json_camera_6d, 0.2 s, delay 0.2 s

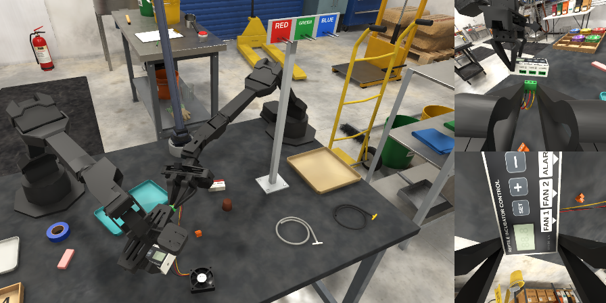R -140 242 715, 31 71 64, 43 -70 57, 60. L -136 137 808, -29 84 -46, -88 -5 47, 14. Camera 742, 2 -80 -60
{"right": {"position": [-0.140, 0.242, 0.715], "rotation": [-0.850, -0.098, 0.517, 0.427, -0.702, 0.570], "gripper": 0.060}, "left": {"position": [-0.136, 0.137, 0.808], "rotation": [-0.372, -0.543, -0.753, -0.881, -0.048, 0.470], "gripper": 0.014}}

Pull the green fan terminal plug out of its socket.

{"right": {"position": [-0.138, 0.241, 0.716], "rotation": [-0.852, -0.095, 0.514, 0.423, -0.703, 0.572], "gripper": 0.055}, "left": {"position": [-0.136, 0.135, 0.808], "rotation": [-0.372, -0.543, -0.753, -0.881, -0.048, 0.470], "gripper": 0.009}}
